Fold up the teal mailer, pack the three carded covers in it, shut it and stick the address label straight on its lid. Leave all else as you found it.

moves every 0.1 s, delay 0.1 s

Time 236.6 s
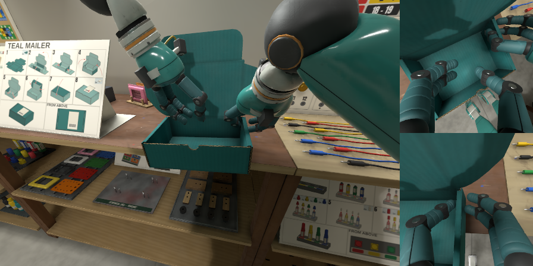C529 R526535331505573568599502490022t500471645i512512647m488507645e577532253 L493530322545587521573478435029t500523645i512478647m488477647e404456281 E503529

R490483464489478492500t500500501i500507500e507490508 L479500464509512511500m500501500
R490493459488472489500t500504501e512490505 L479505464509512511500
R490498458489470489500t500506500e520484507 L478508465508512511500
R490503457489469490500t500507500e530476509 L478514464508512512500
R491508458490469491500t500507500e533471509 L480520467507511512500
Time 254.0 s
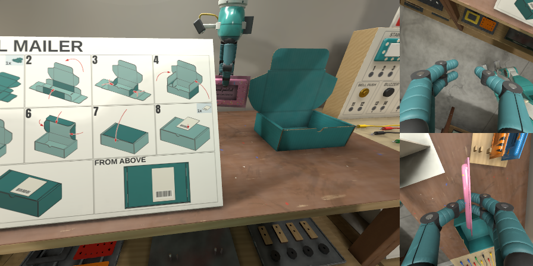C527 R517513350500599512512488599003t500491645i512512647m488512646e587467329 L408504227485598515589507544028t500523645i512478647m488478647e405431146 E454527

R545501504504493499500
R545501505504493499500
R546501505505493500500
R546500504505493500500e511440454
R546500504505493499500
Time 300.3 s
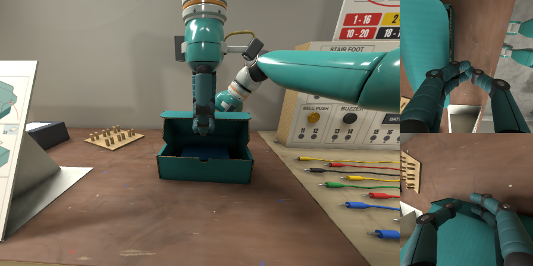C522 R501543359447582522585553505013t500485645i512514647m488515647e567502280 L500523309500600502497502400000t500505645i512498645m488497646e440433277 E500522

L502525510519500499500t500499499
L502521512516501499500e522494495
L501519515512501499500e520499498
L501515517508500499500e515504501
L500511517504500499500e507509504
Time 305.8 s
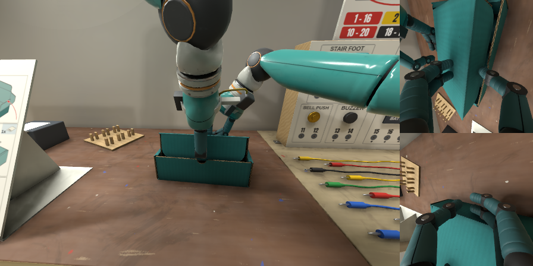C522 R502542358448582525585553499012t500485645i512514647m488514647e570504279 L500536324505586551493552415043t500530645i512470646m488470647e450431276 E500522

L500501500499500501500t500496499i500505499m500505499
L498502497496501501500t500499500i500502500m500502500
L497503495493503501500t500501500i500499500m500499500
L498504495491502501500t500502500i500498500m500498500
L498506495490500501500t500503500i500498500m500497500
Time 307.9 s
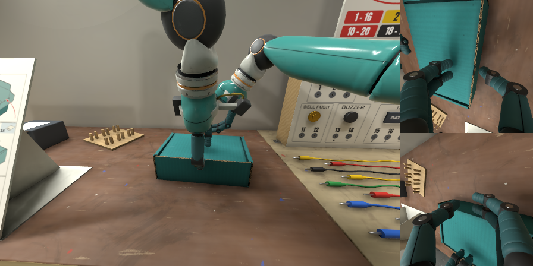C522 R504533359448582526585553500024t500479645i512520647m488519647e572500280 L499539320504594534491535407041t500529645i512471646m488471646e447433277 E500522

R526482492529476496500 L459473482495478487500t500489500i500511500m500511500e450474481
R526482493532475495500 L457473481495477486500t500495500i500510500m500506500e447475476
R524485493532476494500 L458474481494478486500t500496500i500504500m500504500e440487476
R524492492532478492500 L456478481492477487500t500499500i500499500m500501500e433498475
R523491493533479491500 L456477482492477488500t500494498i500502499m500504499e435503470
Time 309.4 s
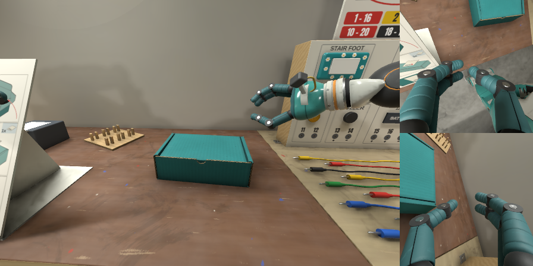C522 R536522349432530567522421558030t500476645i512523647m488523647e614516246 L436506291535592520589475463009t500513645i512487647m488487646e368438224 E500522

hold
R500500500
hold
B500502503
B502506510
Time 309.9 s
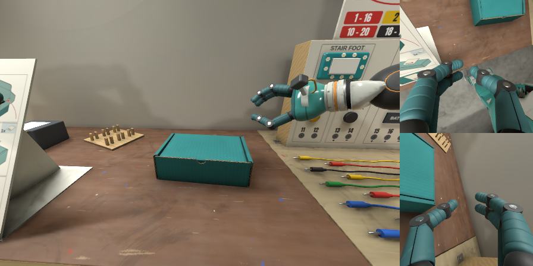C522 R536522349432529567522421557030t500476645i512523647m488523647e614516246 L436506291534592519589475463010t500514645i512487647m488487647e368438224 E500522

B505511521
B507517532
B508523542
B509528549
B511532556
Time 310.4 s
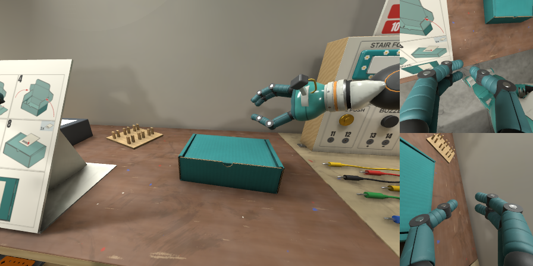C522 R536522349432529567522421557030t500476645i512523647m488523647e614516246 L436506291534592519589475463010t500514645i512487647m488487647e368438224 E500522

B511535561
B512536564
B512536564
B512535564
B510533560
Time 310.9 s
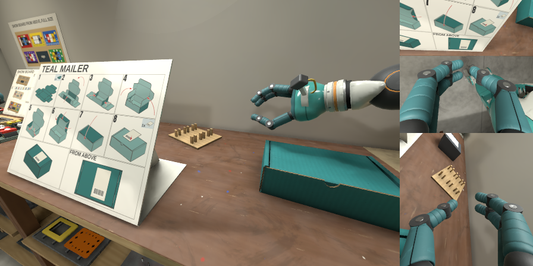C522 R536522349432530567522421557030t500476645i512523647m488523647e614516246 L436506291534592520589475463010t500514645i512487647m488487647e368438224 E500522

B510531556
B509527549
B508522539
B506516530
B504510520
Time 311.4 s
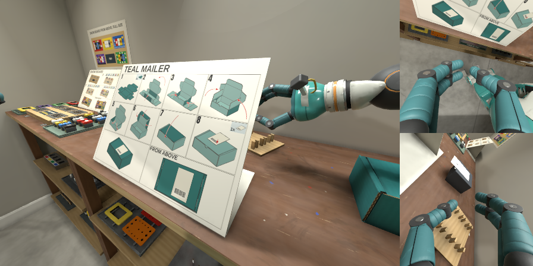C522 R536522349432530567522421557030t500476645i512523647m488523647e615516246 L436506291534592519589475463010t500514645i512487647m488487647e368438224 E500522

hold
hold
hold
hold
hold
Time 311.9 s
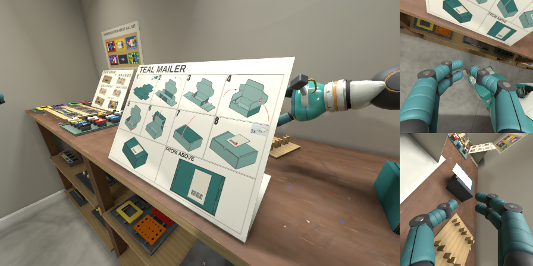C522 R536522349432530567522421557030t500476645i512523647m488523647e614516246 L436506291534592519589475463010t500514645i512487647m488487647e368438224 E500522

R476505509500499500500t500497500i500503500m500503500
R455511518
R450516522500499500500
R457519523
R462520521
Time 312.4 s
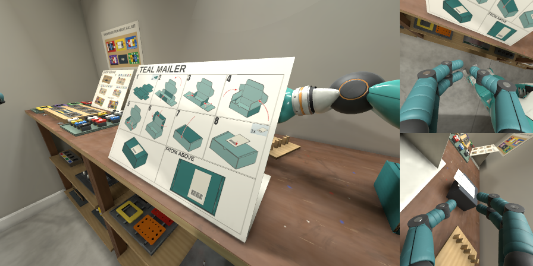C522 R521526355431529566521421557035t500473645i512526647m488525647e603520254 L436506291534592519589475463010t500514645i512487647m488487647e368438224 E500522

R468517518
R475513515
R482509512
R490505507
hold
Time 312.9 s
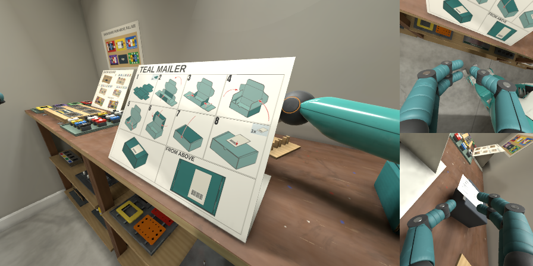C522 R505534365431529566521420557035t500473645i512526647m488526647e588522263 L436506291534592519589475463010t500514645i512487647m488487647e368438224 E500522

hold
hold
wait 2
R501500500
hold
hold
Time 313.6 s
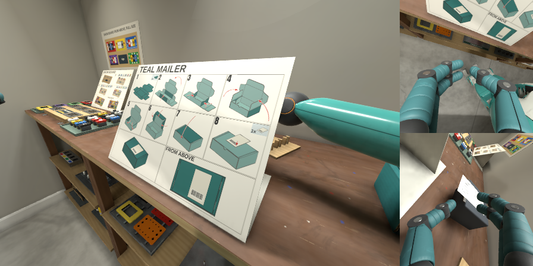C522 R505534365431529566521420557035t500473645i512526647m488526647e587522264 L436506291534592519589475463010t500514645i512487647m488487647e368438224 E500522

hold
R496503502
R491505505
R487507508
R487507510
R484505513
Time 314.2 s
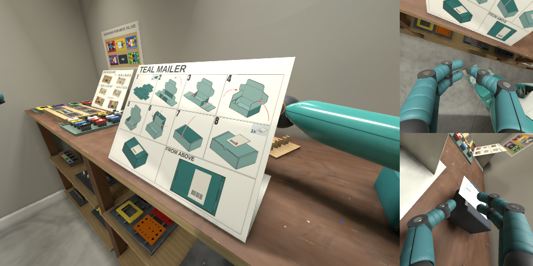C522 R501536368431529566521421557035t500473645i512526647m488526647e583522265 L436506291534592519589475463010t500514645i512487647m488487647e368438224 E500522

R483502515
R484500513
R487500510
R492500506
hold
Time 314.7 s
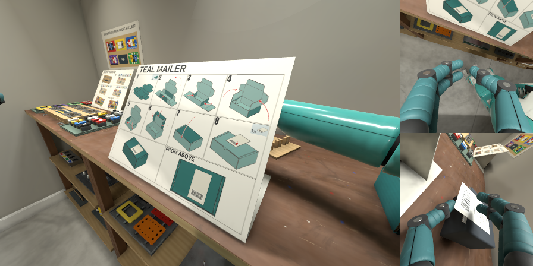C522 R493537374431529566521420557035t500473645i512526647m488526647e573519270 L436506291534592519589475463010t500514645i512487647m488487647e368438224 E500522

hold
hold
R500499502498501501500t500504500i500495500m500495500
R499498504495502504500
R499497504493503507500t500504500i500495500m500495500
R500497503492503508500t500504500i500495500m500495500
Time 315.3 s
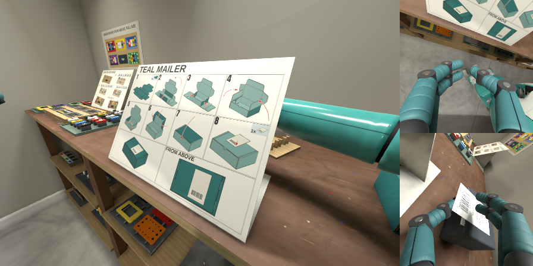C522 R492536375431530566524423559030t500476645i512523647m488522647e571518272 L436506291534592519589475463010t500514645i512487647m488487647e368438224 E500522

R501496502491504509500t500504500i500495500m500495500
R501496502490505510500t500504500i500495500m500495500
R501497501490505510500t500504500i500495500m500494500
R501498502491504509500t500504500i500495500m500495500
R501498501493503507500t500504500i500495500m500494500
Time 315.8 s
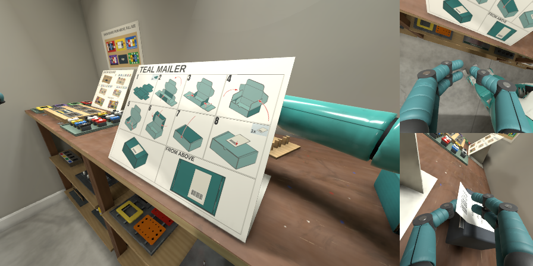C522 R493534377431530566540440569017t500481645i512516647m488515647e570518272 L436506291534592519589475463010t500514645i512487647m488487647e368438224 E500522

R501498501494503506500t500504501i500495500m500494500
Rt500504501i500495500m500494500
Rt500505500i500494500m500494500
Rt500506500i500494500
Rt500506500
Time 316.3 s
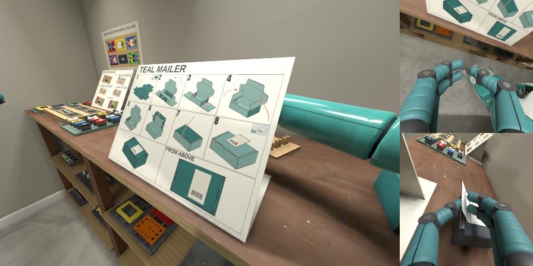C522 R493534377431530566548450572003t500488646i512509647m488507647e569518272 L436506291534592519589475463010t500514645i512487647m488487647e368438224 E500522

Ri500499499m500498499
Rt500510495i500492496m500490495
Rt500519488i500484491m500482490
Rt500525483i500479488m500476487
R500498500
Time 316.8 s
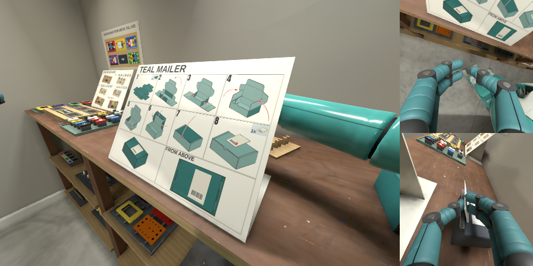C522 R493534377431530566548450572000t500493645i512505646m488506647e569518272 L436506291534592519589475463010t500514645i512487647m488487647e368438224 E500522

R501494501
R502489503i500480489
R503486505
R505481508
R508476511
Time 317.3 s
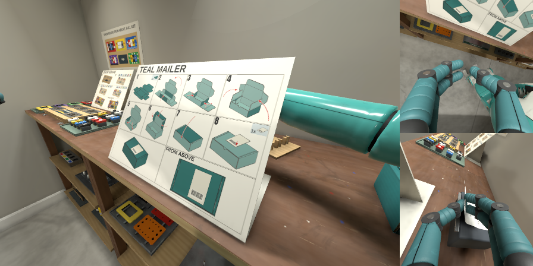C522 R494530378431530566548450572000t500493645i512504646m488504646e570516273 L436506291534592519589475463010t500514645i512487647m488487647e368438224 E500522

R509471512
R509468512
R512467509500500501500
R517470506
R516479503e513488503
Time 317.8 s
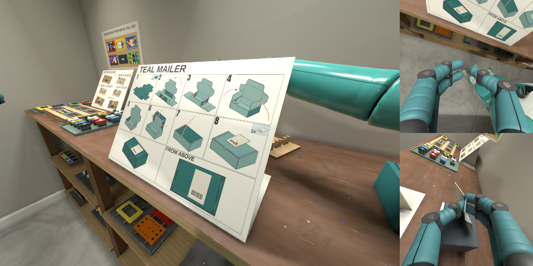C522 R499515384431530566548450572000t500493644i512504646m488504646e571507277 L436506291534592519589475463010t500514645i512487647m488487647e368438224 E500522

R508490501
R502498500
hold
hold
R512498491
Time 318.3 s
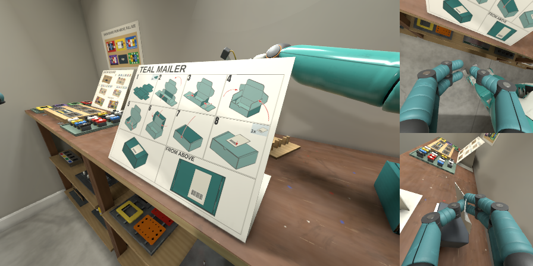C522 R503509385431530566548450572000t500493644i512504646m488504646e574504278 L436506291534592519589475463010t500514645i512487647m488487647e368438224 E500522

R524496482
R532496474
R534496469
R532498470
R526499474
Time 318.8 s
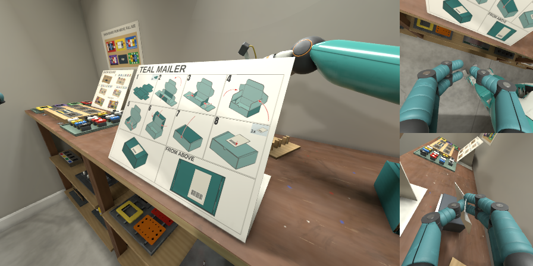C522 R515508374431530567548450572000t500493644i512504646m488504646e590509271 L436506291534592519589475463010t500514645i512487647m488487647e368438224 E500522

R514500484
hold
R500500500
hold
B500499499
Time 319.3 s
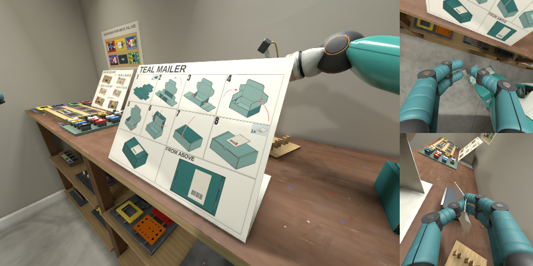C522 R522508367431530566548450572000t500493644i512504646m488504646e598511265 L436506291534592519589475463010t500514645i512487647m488487647e368438224 E500522

B499497493
B498494483
B496490470
B495486458
B493482446
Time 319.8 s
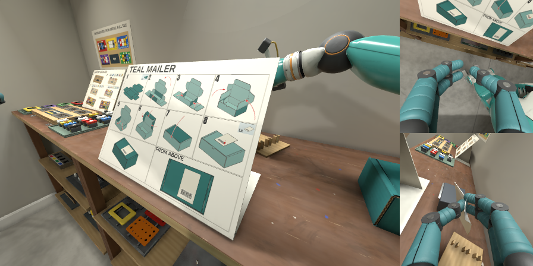C522 R522508367431530566548450572000t500493644i512504646m488504646e598511265 L436506291534592519589475463010t500514645i512487647m488487647e368438224 E500522

B492479438
B491476432
B490475427
B489474423
B489474423
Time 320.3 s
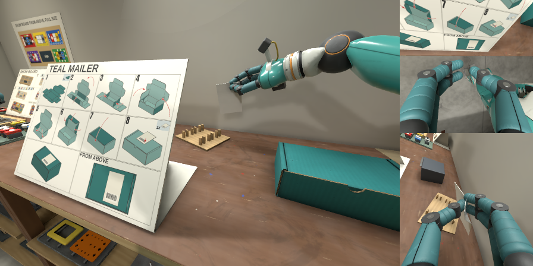C522 R522508367431530566548450572000t500493644i512504646m488504646e598511265 L436506291534592519589475463010t500514645i512487647m488487647e368438224 E500522

B490475424
B491477429
B491478434
B492481443
B494484452
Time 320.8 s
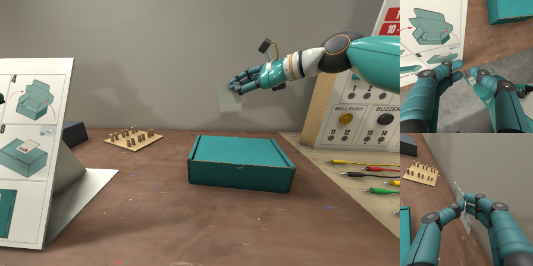C522 R522508367431530566548450572000t500493644i512504646m488504646e598511265 L436506291534592519589475463010t500514645i512487647m488487647e368437224 E500522

B496487463
B497491475
B498496488
hold
hold
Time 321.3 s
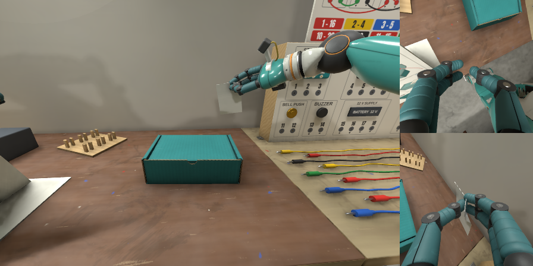C522 R522508367431529566548450572000t500493644i512504646m488504646e598511265 L436506291534592519589475463010t500514645i512487647m488487647e368438224 E500522

hold
hold
hold
hold
hold
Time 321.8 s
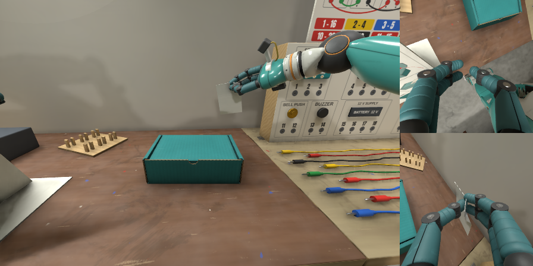C522 R522508367431530566548450572000t500493644i512504646m488504646e598511265 L436506291534592519589475463010t500514645i512487647m488487647e368438224 E500522

hold
hold
R495499493501499501500 L512500513498500500500
R490499485502498502500 L524500527496501500500
R488501481502497503500 L532503537494501501500
R486501480502496503500t500523486i500480489 L534504541494501500500
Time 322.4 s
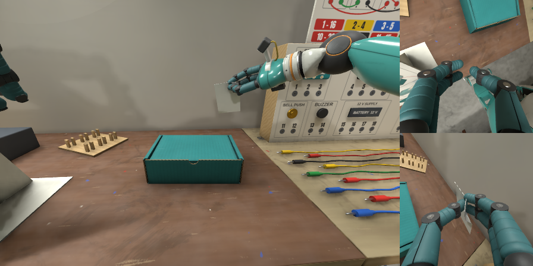C522 R520507364430528566548450572000t500493644i512504646m488504646e599512264 L441506296534593516589474463010t500514645i512487647m488487647e373434233 E500522

R484502477503496503500 L534507543493501500500e542492553
R483504476503496504500 L533509543493501500500
R484506476503496504500 L532512544494501501500
R484506476503496504500 L532515544494501501500
R484508476503496503500 L529517543494501500500
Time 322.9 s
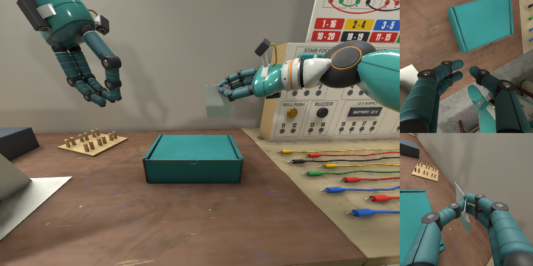C522 R512509352424520562546449573000t500493644i512504646m488504646e600519257 L459510319533594503589470465010t500514645i512487647m488487647e395432262 E500522

R483510476503496503500 L526519542494500500500
R484511478502496503500 L523520540494500500500
R486511480502496503500 L520520537495500501500
R489509484502497503500 L516518531496500501500
R492508487502498502500 L512514524498500500500
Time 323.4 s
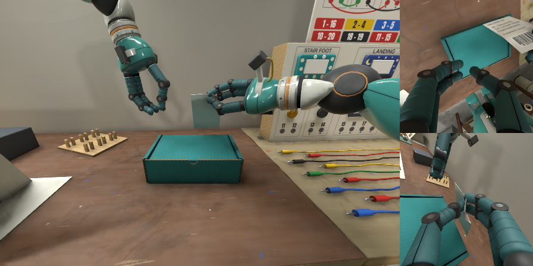C522 R504514339419512557544448574000t500493644i512504646m488504646e599527251 L473520340532594491588466468010t500514645i512487647m488487647e420449281 E500522

R495504493 L505508513499500500500
hold
hold
hold
L500500501
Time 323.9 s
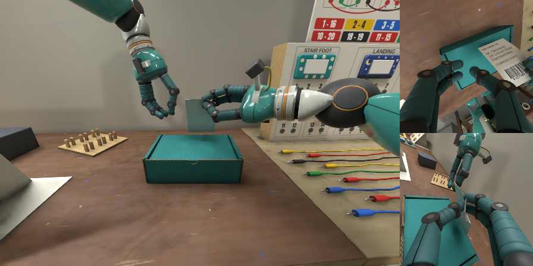C522 R501515336418510556544448573000t500493644i512504646m488504646e599529249 L476524347532594488588466468010t500514645i512487647m488487647e430457285 E500522

hold
R500500500
R499500500
hold
hold
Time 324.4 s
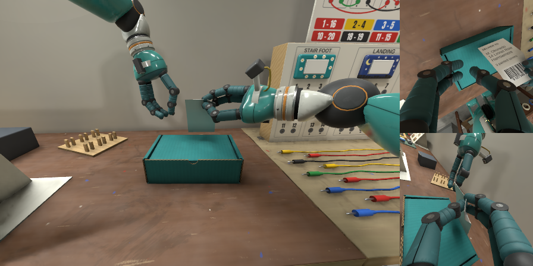C522 R501516336418510556544448573000t500493644i512504646m488504646e598529249 L476524347532594488588466468010t500514645i512487647m488487647e431457285 E500522

hold
R500505501501500501500
R500510501502500501500 L501500501
R501512499 L503501501
R500510496 L507502499
R500510492 L512504498
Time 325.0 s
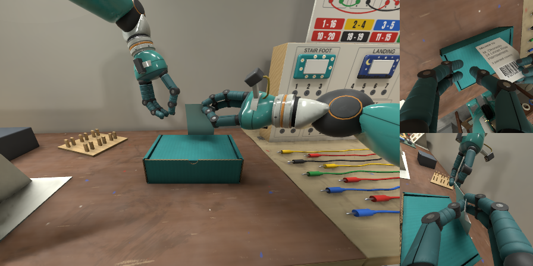C522 R501519336418508556544447573000t500493644i512504646m488504646e598530248 L476524347532594488588466468010t500514645i512487647m488487647e431458285 E500522

R500510489 L517506497
R500512487501500500500 L520508497
R500515486 L523510496
R500516487 L525511496
R500517489m500478487 L526512496
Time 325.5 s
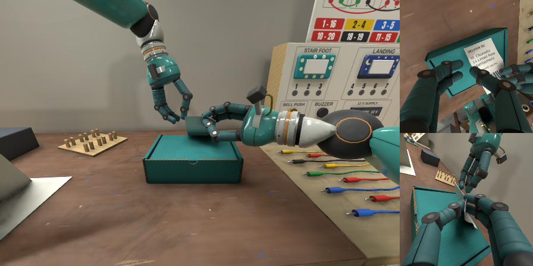C522 R501525330418508556544447572000t500493644i512504646m488504646e600533242 L485528346532594488588466468010t500514645i512487647m488487647e436460286 E500522

R500516492 L526513497e520506500
R501514495 L525513497e520507500
R501509498 L521510498e516507499
R500505499 L515508498e512507499
R499502499 L507505499
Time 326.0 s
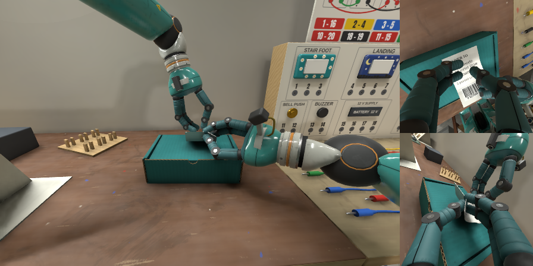C522 R502532327418507556544447572000t500493644i512504646m488504646e601535238 L498534344532594488588466468010t500514645i512487647m488487647e446463286 E500522

hold
hold
L501500500
hold
hold
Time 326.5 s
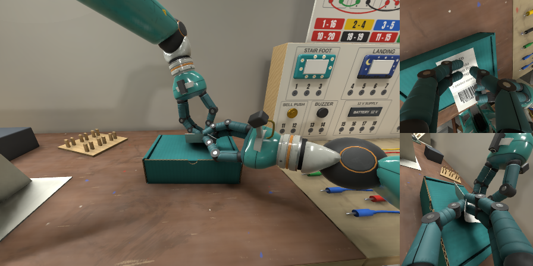C522 R501533326418507556544447572000t500493644i512504646m488504646e601535238 L500535344532594488588466468010t500514645i512487647m488487647e448465286 E500522

hold
hold
R499500500
hold
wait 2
L500505501
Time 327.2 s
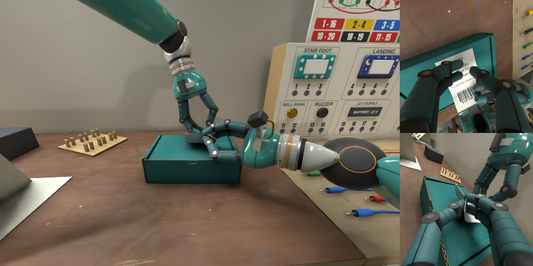C522 R501533326417507556544447572000t500493644i512504646m488504646e601535238 L501535344532594488588466468010t500514645i512487647m488487647e448465286 E500522

L500511502
R500500500 L500513501
L500511501
L500507500
hold
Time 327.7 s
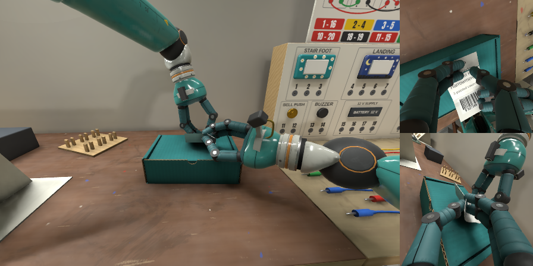C522 R501533326418507556544447572000t500493644i512504646m488504646e601535238 L500540344532594488588466468008t500514645i512489645m488489646e449468286 E500522

hold
Rt500517491i500484492m500483491 L501506499i500496502m500496501
Rt500506497i500494497m500494497 L501508499i500495502m500496502
R500499501t500499500i500501500m500501500 Li500494503m500495502
R500499501t500498500i500502500m500502500 L502507499i500492503m500494503
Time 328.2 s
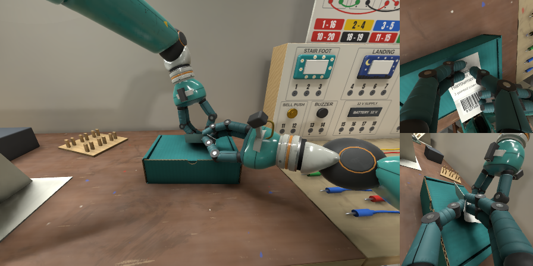C522 R501533326418507556544447572000t500493644i512504646m488505646e601535238 L500540345532594489589466468006t500514645i512491644m488491645e449469286 E500522

R500498499t500497500i500503500m500503500 Li500491504m500493503
R500498497t500496500i500504500m500504500 Lm500492504
R500498494t500489500i500510500m500511499 Li500490505m500491504
R500497490t500488501m500510500 Li500489505
R500496487t500488501i500507501m500507501 Li500487505m500489504
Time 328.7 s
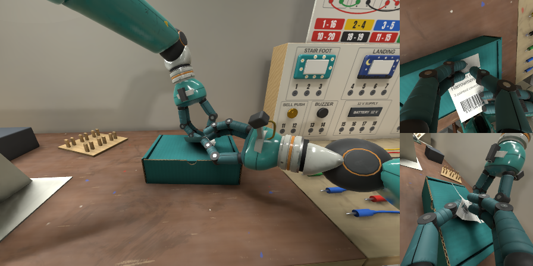C522 R501533325418508556544447572009t500485645i512512646m488513646e601536237 L501540344532594488588466468006t500514645i512492645m488491645e449469286 E500522

R500495485t500491501m500503501 Li500486505m500489505
R501495484t500494500 Li500486505m500488505
R504496484t500503500i500501500 Li500485505
R509493484t500506500 Li500485505m500488505
R515490484t500506500 Li500484505m500487505
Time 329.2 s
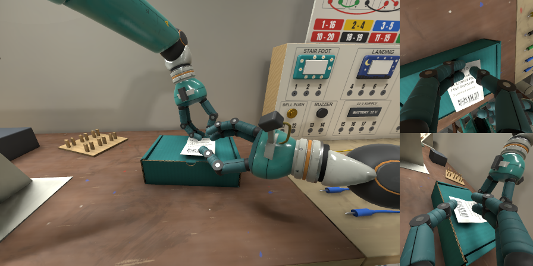C522 R503531316418507556544447572023t500477646i512516647m488517647e601539230 L501540345533594489588465468007t500514645i512490646m488489646e450469286 E500522

R522486485 Li500483505
R525485487 Lm500486505
R516490494 Li500482504m500486504
R505497499
Lm500486504
